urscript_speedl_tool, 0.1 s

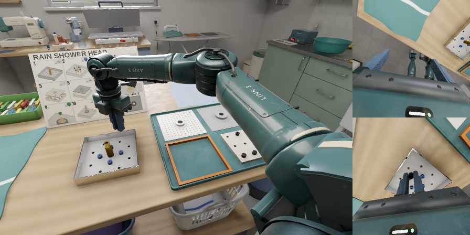R -199 360 445, 0 100 -1, 90 -1 -43, 13. L -457 189 146, 0 100 0, 82 0 57, 110. Base. Head -35 36. Camera 442, 0 59 81, 100 0 0

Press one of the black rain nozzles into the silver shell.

speedl(in_tool([-0.012, -0.022, 0.092, 0.00, 0.00, 0.00]), a=5) # right
rq_move(254) # right
speedl(in_tool([0.000, 0.000, 0.000, 0.00, 0.00, 0.00]), a=5) # left
rq_move(0) # left
set_base([0.000, 0.000, 0.00])
set_head([0.00, 0.00])
